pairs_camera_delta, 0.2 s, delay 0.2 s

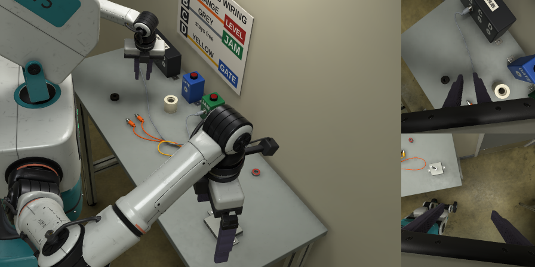R 22 175 943, -8 70 71, 22 71 -67, 128. L -203 -204 1727, -14 50 85, 99 2 16, 27. Base. Camera 2062, 8 -70 -71

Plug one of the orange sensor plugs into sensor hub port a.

R: position x=+0 y=+0 z=+0 | L: position x=-2 y=+80 z=-56 rotation rx=+3.3 ry=-19.1 rz=-21.6
